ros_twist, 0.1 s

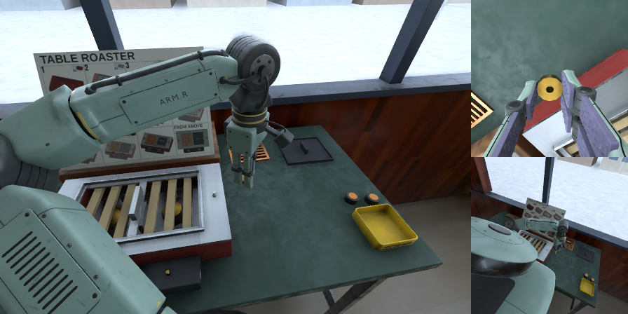R 572 -98 132, 1 -1 -100, -79 61 -2, 27. Base. Camera 239 -14 477, 75 -13 -65, -17 -99 0

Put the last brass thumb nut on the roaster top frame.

twist: {linear: {x: -0.011, y: 0.250, z: 0.024}, angular: {x: 0.03, y: 0.01, z: 1.01}}
gripper: {position: 0.016}
cmd_vel: {linear: {x: 0.000, y: 0.000}, angular: {z: 0.00}}
